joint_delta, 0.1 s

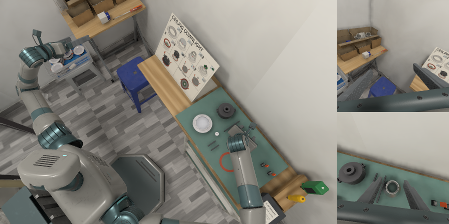R joints 98 56 -99 107 -116 68 62, 725 -353 104, 57 -5 -82, -9 -100 0, 68. L joints -1 70 54 137 66 -99 -119, 457 574 313, 83 24 -51, 45 -82 34, 128. Torso joints 644. Base. Camera 312 -281 1141, 20 27 -94, 69 -72 -6

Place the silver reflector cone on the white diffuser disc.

R495502498497492494499500 B500500500
